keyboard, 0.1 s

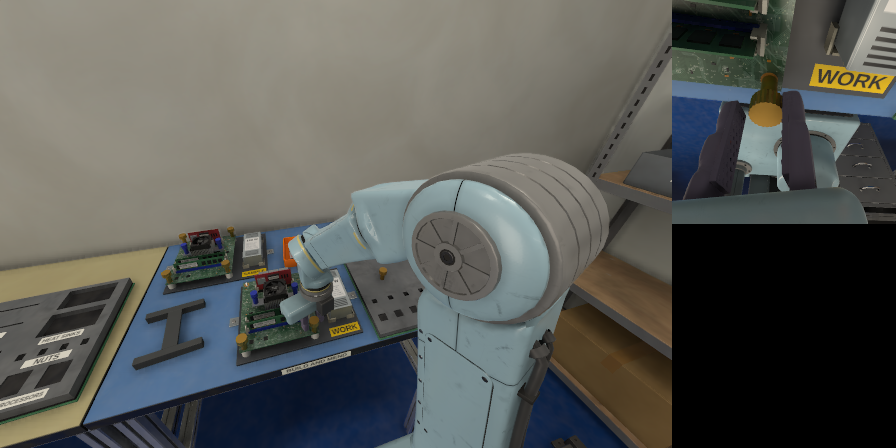R -41 480 362, 0 100 0, 81 0 59, 29. Camera 527, 0 53 85, 100 0 0

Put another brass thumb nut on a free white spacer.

> z8
